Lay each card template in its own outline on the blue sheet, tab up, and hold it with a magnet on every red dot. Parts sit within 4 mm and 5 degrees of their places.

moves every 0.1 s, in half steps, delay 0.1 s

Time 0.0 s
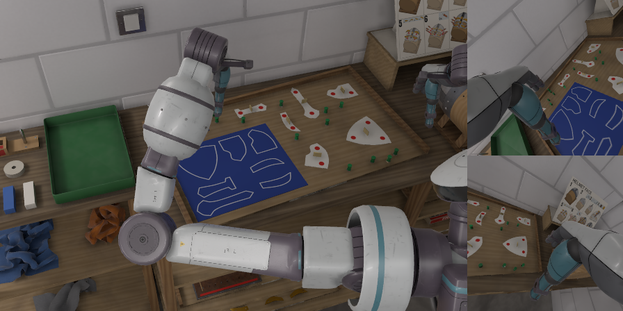C546 R638737525500600500507500600119t521486652i530630654m506630655e750701484 L494728524501600500494500400119t521514652i530370654m506370654e456744417

hold
Ri499500500m500498500
Ri497500500m500476498
Ri494500500m501446482
Ri493500499m502434454
Rm502452449
Rm502479463
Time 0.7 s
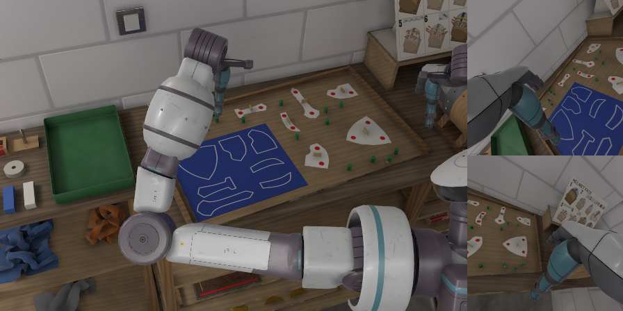C546 R638737525500600500507500600089t521486652i523627654m507565622e750701484 L494728524501600500494500400119t521514652i530370654m506370654e456744417

Rm501495485
Rm500498492
Rm500500494
Rm500500496 B499502504
B496506515
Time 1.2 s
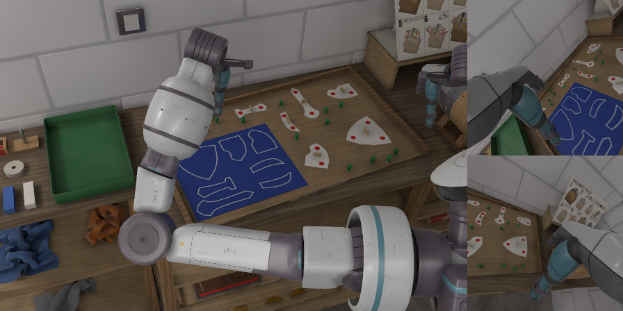C546 R638737525500600500507500600083t521486652i522625654m508554594e750701484 L494728524501600500494500400119t521514652i530370654m506370654e456744417

B491511530
B487517544
B483522557
B480526566
B478527573
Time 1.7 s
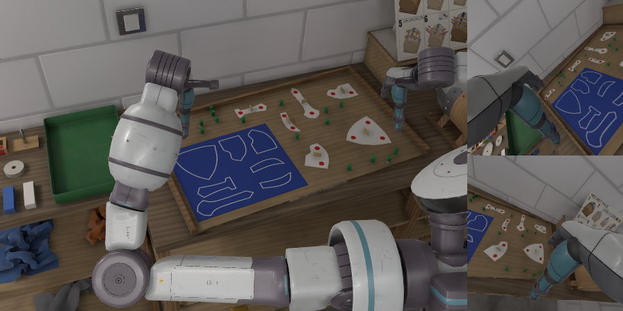C546 R608737520499600499492501600083t521486652i522625654m508554593e729701494 L466728498500600500508500400119t521514652i530370654m506370654e445744392

B477528575
B477528575
B478527571
B480524565
B483521556
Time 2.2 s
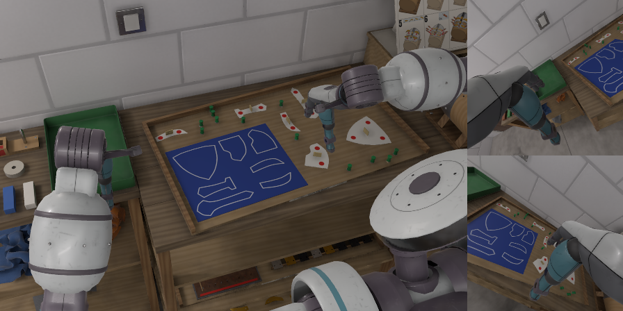C546 R556737498500600500467501594083t521486652i522625654m508554593e680701505 L424728439501600500534500406119t521514652i530370654m506370654e433745332

B487516543
B492511529
B496505514
hold
hold
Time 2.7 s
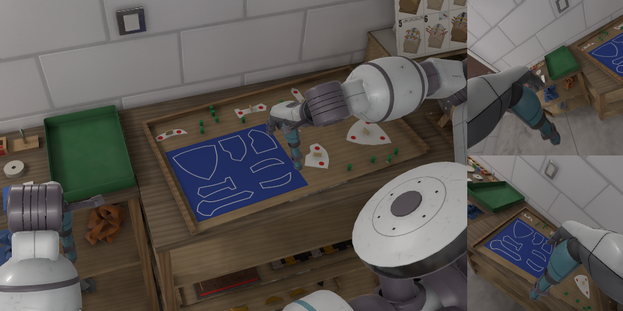C546 R536737484500600500456500590083t521486652i522625654m508554593e653701505 L412728410501600501545500411119t521514652i530370654m506370654e433745300

hold
hold
hold
R509512512501502498500t500502501i499497501
R520526530501504498500t500506501i499493500
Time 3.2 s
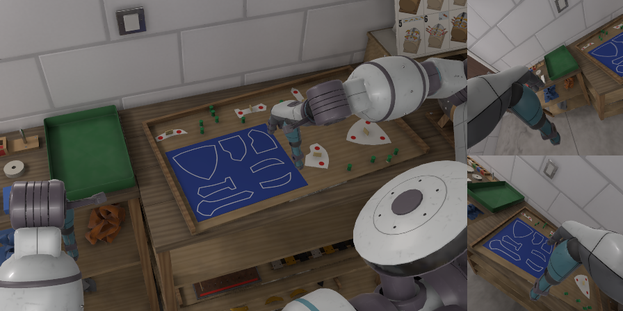C546 R536737485500600500456500590083t521486652i522625654m508554593e654701505 L412728411501600500545500411119t521514652i530370654m506370654e433744300

R530538543500510500500t500509501i500491500
R533540545500516500500t500511501i500490500
R533542545502522501500t500511501i500491500
R531542546502524501500i500490500e527520501
R531542546500524500500t500504499i500490500e526516499
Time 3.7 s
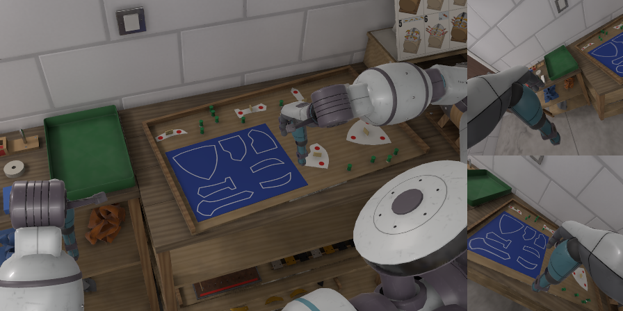C546 R544747496500600500468500595061t522501654i521610655m508554593e661708506 L413728411501600500545500411119t521514652i530370654m506370654e433745300

R532540547500524500500t500506499i500490500
R532542547501524498500t500509500i500489500
R532542547501526498500t500510500i501489500
R532542547500526500500t500510500i501489500
R532542547500524500500t500510500i501489500
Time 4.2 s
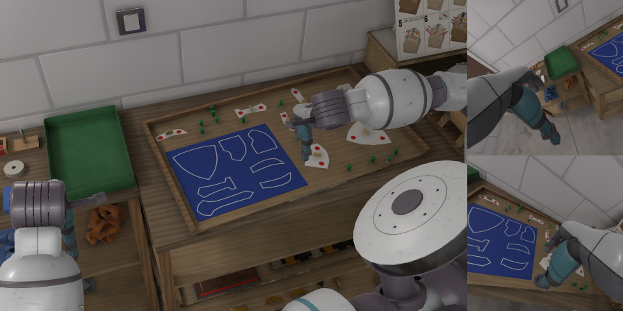C546 R553758508500600500490500600042t522512654i522594655m508554593e667713507 L413728411501600500545500411119t521514652i530370654m506370654e433745300

R533542545501524498500t500510500i501489500e520518500
R533542545503524500500t500510500i501494500e514514498
R532542547502526501500t500511500i501494500e516520499
R532542547500526500500t500511500i500497500e517522500
R532542547500524500500t500511500
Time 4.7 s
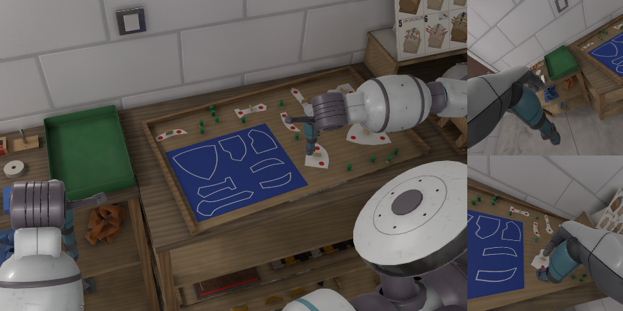C546 R561769520500600500513500599020t522527654i524581655m508554593e672719507 L412728411501600500545500411119t521514652i530370654m506370654e433745300

R532542544501524498500t500506498i500493498m500500499
R532542544501524498500t500501500i500499500m501500500
R531544546500522500500t500502500i500501500m501500500
R530546543502518501500t500505499i500497499m500500499e514520498
R527548538503512500500t500501500i500501500m499500500e515516496
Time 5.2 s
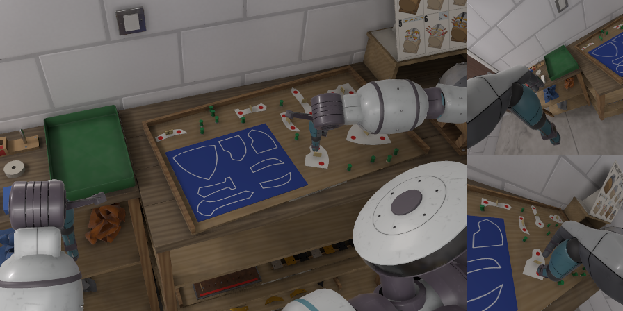C546 R570781532500600499533501594011t522535653i523578655m509554593e675726507 L412728411501600500545500411119t521514652i530370654m506370654e433745300

R516540525t499500500
R509530512500502500500
R503516502
hold
hold
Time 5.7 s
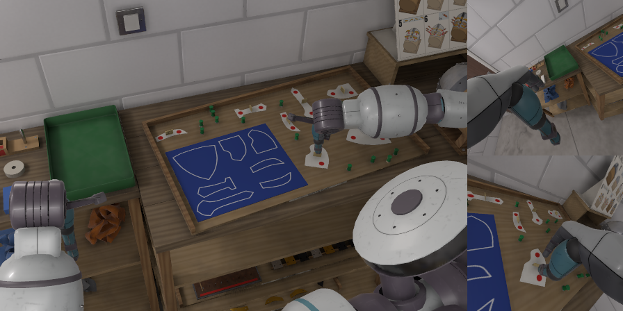C546 R573789537500600500537500593009t521537653i524578655m508554593e678729507 L412728411501600500545500411119t521514652i530370654m506370654e433745300

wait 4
R500500503
hold
hold
hold
R499516502500498500500
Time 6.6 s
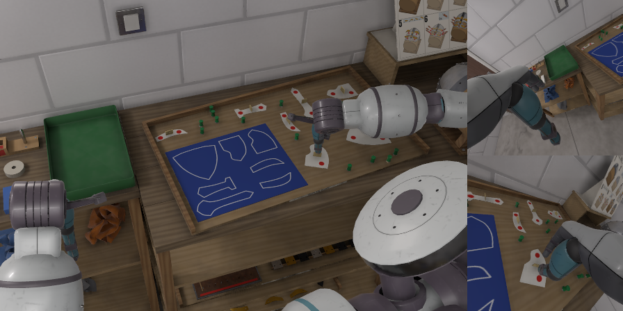C546 R573789537500600500537500593009t521537653i524578655m508554593e678729507 L412728411501600500545500411119t521514652i530370654m506370654e433744300

R498532503
R498540503
R499538502
R500528500
R501516498
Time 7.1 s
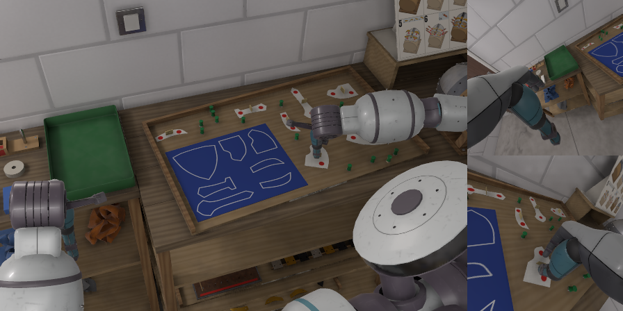C546 R573796538500600500536500593009t521537653i524578655m508554593e677733507 L412728411501600500545500411119t521514652i530370654m506370654e433744300

hold
hold
Ri499501500
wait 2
R500498500t501500501i500502501e496490499
R500494500
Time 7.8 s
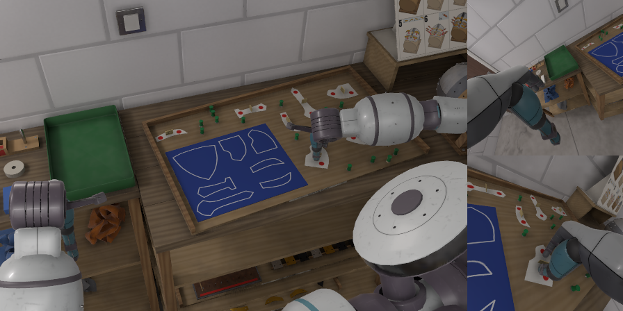C546 R573797537500600500536500593009t521537653i523579654m508554593e677734507 L412728411501600500545500411119t521514652i530370654m506370654e433744300

hold
R500500500i500499500
Rt500500499
hold
Rt500504500i500497500
Rt500505500i501494500
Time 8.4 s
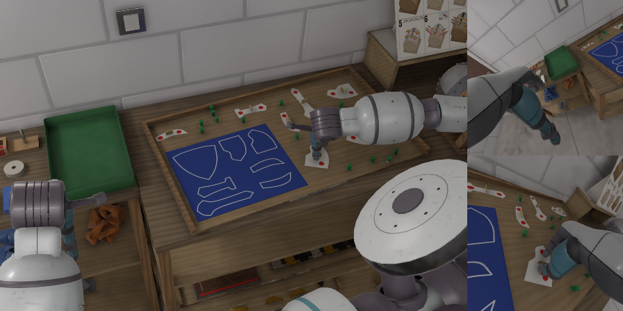C546 R573797537500600500536500593010t522537653i523579655m508554593e677733507 L412728411501600500545500411119t521514652i530370654m506370654e433744300

Ri501493500
Rt500505500i501493500
Rt499505500i500493500
Ri500493500
Rt500505500i501494500
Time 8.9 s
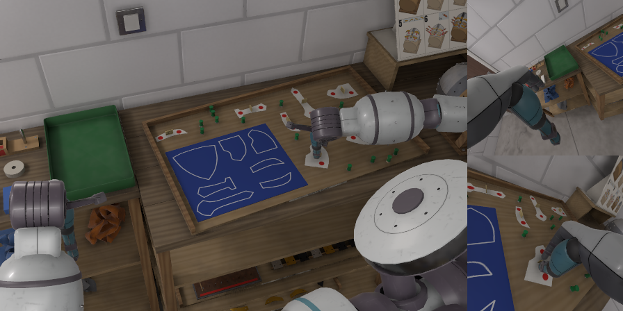C546 R573797537500600500536500593000t522544653i524571656m508554593e677733507 L412728411501600500545500411119t521514652i530370654m506370654e433744300

Rt500505500
Rt500503500
Rt501504498i501494498m500500499
Rt501508497i501490497m500500496
Rt502513495i502488496
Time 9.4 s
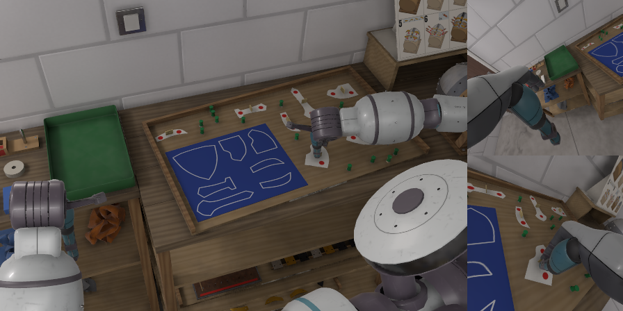C546 R573797537500600500536500593000t521547654i525565655m508554593e677733507 L412728411501600500545500411119t521514652i530370654m506370654e433744300

Rm501500496
Rm501500496
Rt501512496m500500496
Rm500500496
hold
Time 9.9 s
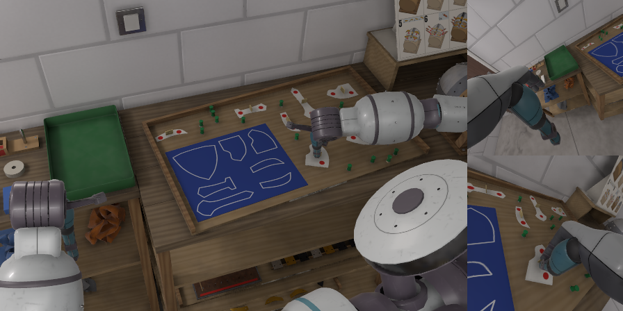C546 R573797537500600500536500593000t522547653i526564655m509554586e677733507 L412728411501600500545500411119t521514652i530370654m506370654e433744300

Rm500500496
hold
Rm500500496
hold
R500498500t502512496m500501498
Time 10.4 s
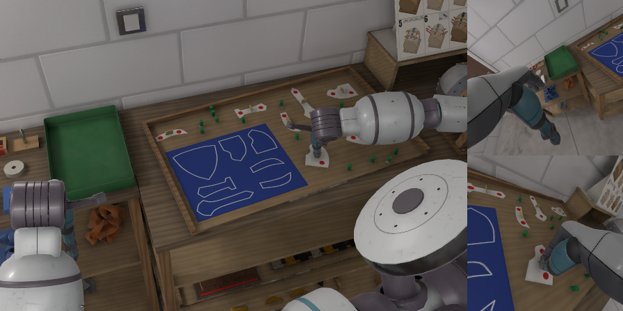C546 R573797537500600500536500593000t522547653i526564655m509555580e677733507 L412728411501600500545500411119t521514652i530370654m506370654e433744300

R500480500
R497458500
R477436507500496500500
R452428517500492500500e461462508
R427446527500480500500
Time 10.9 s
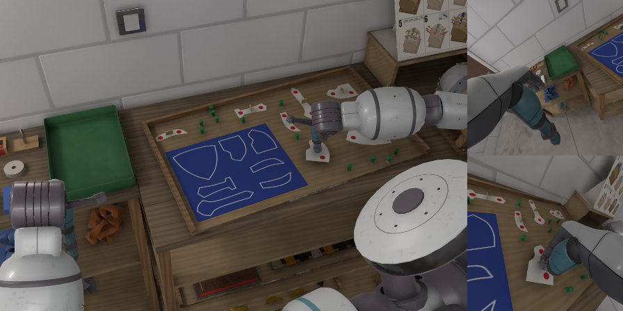C546 R571789538500600500535500594000t522547653i526564655m509555578e676730507 L413728411501600500545500411119t521514652i530370654m506370654e433744300

R407474533501468498500
R399494537501462498500
R397500540500462500500e436500514
R398504538500462503500e439500511
R401510538500462503500e440504510
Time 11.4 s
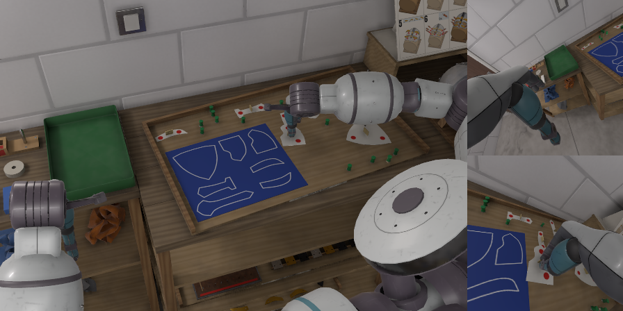C546 R548781547501600500510500600000t522547653i526564655m509555578e660726511 L412728411501600500545500411119t521514652i530370654m506370654e433744300

R413530532502466501500
R433560525502474501500
R461570515500486503500
R484556508502494504500
R499538502e502514501
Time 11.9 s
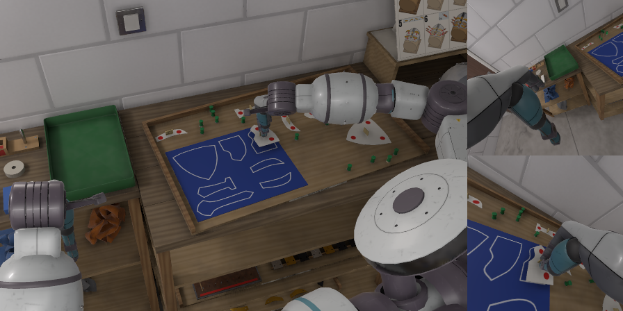C546 R528791554501600499485501599000t522547653i526564655m509555578e647731513 L412728411501600500545500411119t521514652i530370654m506370654e433744300

R501524498
R500510500
hold
hold
R500502500
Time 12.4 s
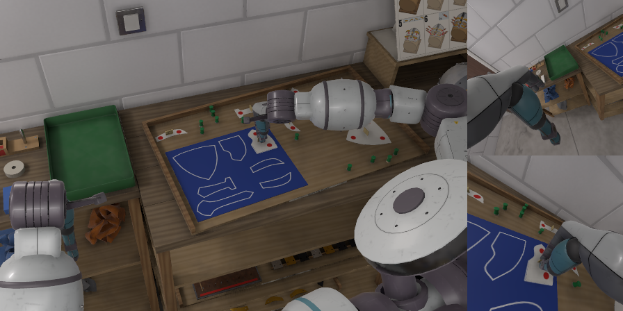C546 R528796554500600501484499599000t522547653i526563655m509555578e647733513 L412728411501600500545500411119t521514652i530370654m506370654e433744300

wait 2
Rt502507498i501495498
Rt500501500i500499500
R500502500500498500500t500499500i500501500
Rt500499500
Rt500499500
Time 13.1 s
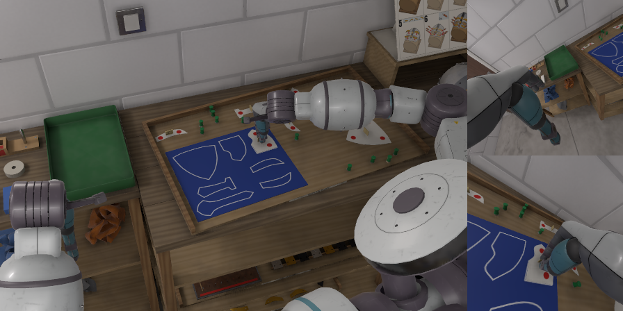C546 R528796554500600501484499599000t521546653i526565655m509555578e647733513 L412728411501600500545500411119t521514652i530370654m506370654e433744300

Rt500499500i500501500
R500500500500502500500t500495499i499504500
R500494500t500491500i498512500m500499506
R500476500t500489500i497514500m500500507
R505458506t500493500i498510500m500500507
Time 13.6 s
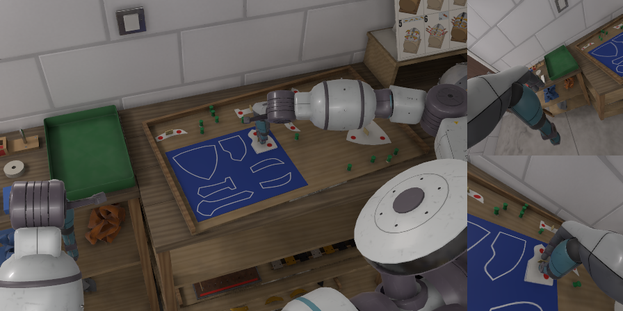C546 R528796554500600501484499599004t521539653i525573655m509555582e647733513 L412728411501600500545500411119t521514652i530370654m506370654e433744300

R522446527t500498500m500500504
R543448550t500501500m500500503e535474494
R558464572498498499500t500502500m500500503
R567484584t500502500m500500503
R569500588500498500500m500500503
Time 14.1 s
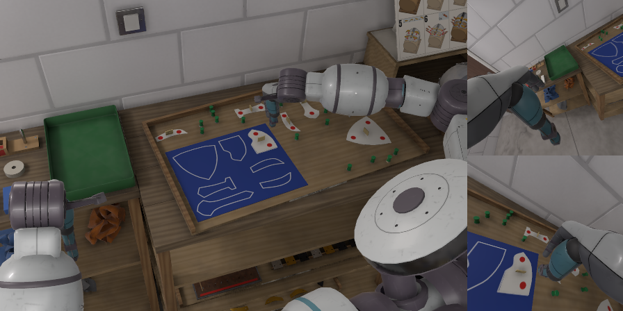C546 R537784565501600500483500599011t521536653i523580655m509555589e653728512 L413728411501600500545500411119t521514652i530370654m506370654e433744300

R569500588m500500503e546504492
R570498586502498501500e540504493
R569498585m500500502e535508494
R570502586500498500500e530506493
R567504584500496500500
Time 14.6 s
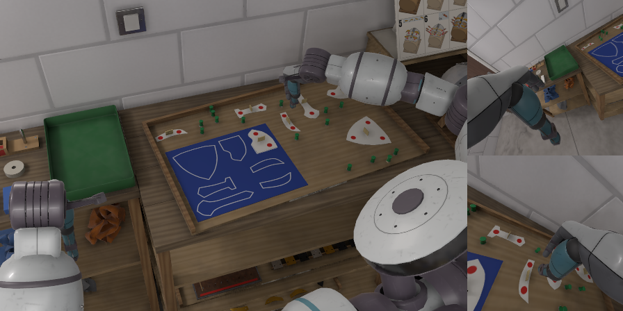C546 R556785588500600500482500598010t521537653i523580655m509555592e664731511 L412728411501600500545500411119t521514652i530370654m506370654e433744300

R559510575
R548524559
R528526536
R512524514
R502514501
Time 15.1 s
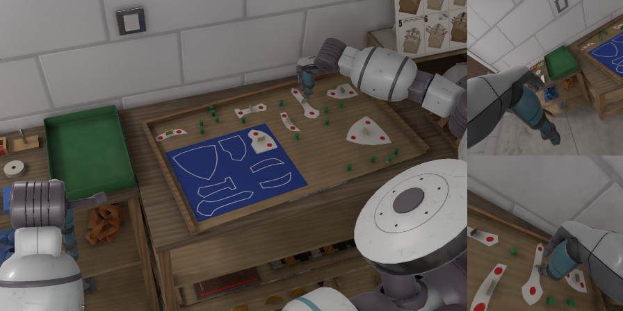C546 R568789603500600499480501598010t521537653i523580655m509555593e667734510 L413728411501600500545500411119t521514652i530370654m506370654e433744300

hold
hold
hold
hold
R502512501t500503500i500496500
R502524501t500504500i501494500
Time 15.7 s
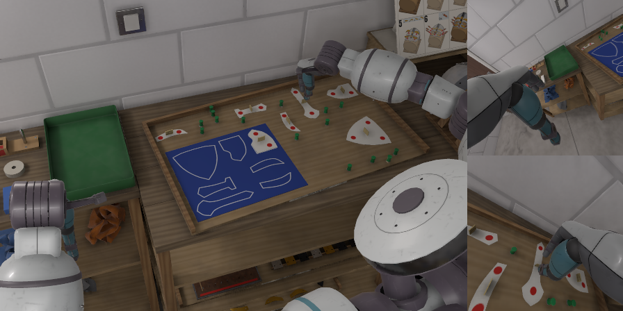C546 R568790603500600500480500598010t521537653i523580655m509555593e668735510 L412728411501600500545500411119t521514652i530370654m506370654e433744300

R503530500t500504500i501494500e503504500
R500528500t500504500i501494500
R500518500t500504500i501494500
R500512500t500504500i501494500
Rt500504500i501494500
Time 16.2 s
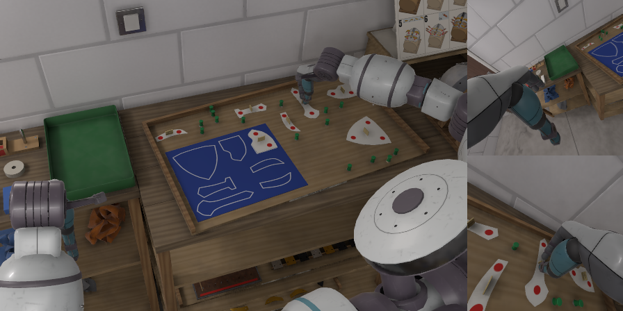C546 R568796603500600500480500598000t522543653i525570655m509555593e668737510 L412728411501600500545500411119t521514652i530370654m506370654e433744300

Rt500504500i500495500
Rt500504500
Rt500500499
Rt500504498i501494498m500500499
Rt501509497i502489497m500499496
Rt501512497i502488496
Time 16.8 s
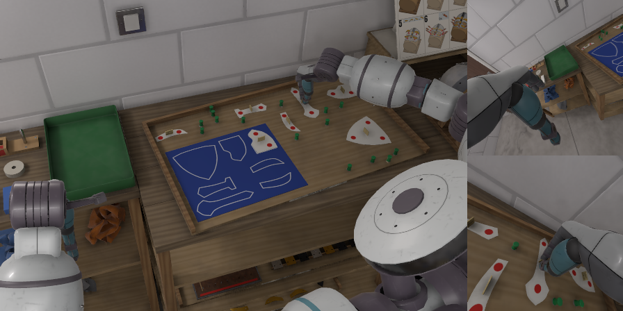C546 R569797603500600500480500598000t521546653i525565655m509555593e668737510 L412728411501600500545500411119t521514652i530370654m506370654e433744300

Rm500500496
Rm500500496
Rm500500496
R500496500m500500496
R500478500
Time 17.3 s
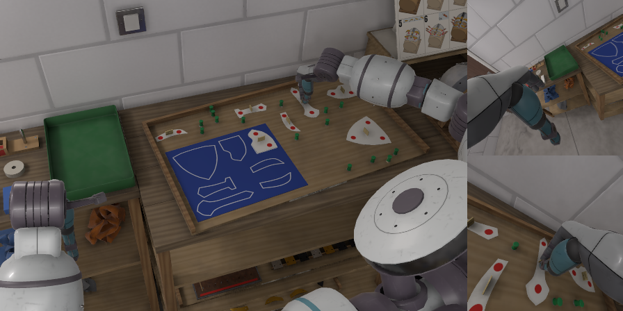C546 R569797603500600500480500598000t521547653i525564655m509554586e668737510 L412728411501600500545500411119t521514652i530370654m506370654e433744300

R498454496m500500496
R485432476500502500500
R471424453500506500500m500500496e497462498
R454442428500516500500e488460499
R446472412500524500500m500501498
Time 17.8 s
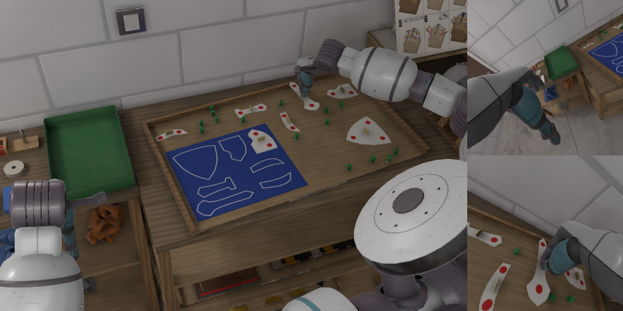C546 R566784599500600500482499598000t521547653i525564655m509554581e668732510 L413728411501600500545500411119t521514652i530370654m506370654e433744300

R443496406498532499500
R445504411498538499500
R445502413498540499500e440482510
R447500415498540499500e433482509
R446500412498540499500e428488508
